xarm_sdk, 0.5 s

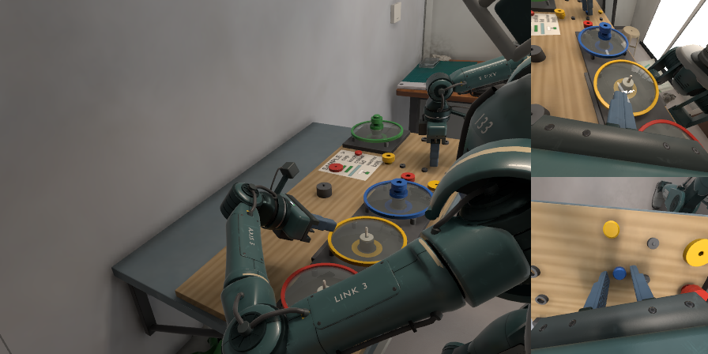R 323 -445 888, 0 -1 -100, -30 95 -1, 36. L 384 49 959, -42 -72 -55, -86 50 0, 0. Base. Camera 17 674 1478, 56 -68 -48, -81 -58 -12
right.set_servo_cartesian([323.1, -444.8, 887.9, -179.7, -0.1, -162.6])
right.set_gripper_position(278)
left.set_servo_cartesian([383.7, 49.5, 958.7, 179.8, -56.7, -120.1])
left.set_gripper_position(0)
base.move(0.0, 0.0, 0.0)

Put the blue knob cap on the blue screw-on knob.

right.set_servo_cartesian([323.4, -444.9, 886.7, -179.7, -0.1, -162.6])
right.set_gripper_position(9)
left.set_servo_cartesian([383.7, 49.6, 958.6, 179.8, -56.7, -120.1])
base.move(-0.1, -0.1, 0.0)
